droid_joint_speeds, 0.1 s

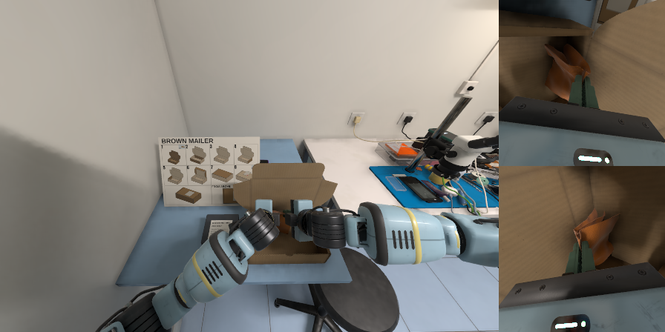R joints 97 44 -102 118 22 -58 1, 535 -130 861, 68 24 -70, -72 0 -70, 3. L joints 53 -1 -52 98 -6 -81 -40, 539 -62 861, 70 -19 -69, 70 -1 71, 3. Torso joints 436. Base. Camera 184 0 1358, 78 0 -63, 0 -100 0

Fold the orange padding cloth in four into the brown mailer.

[-0.37, 0.04, -0.04, 0.17, -0.65, -0.17, 0.29, 0.97, -0.30, 0.15, -0.21, 0.18, -0.28, 0.19, 0.14, 1.00, 0.000, 0.000, 0.000, 0.00]
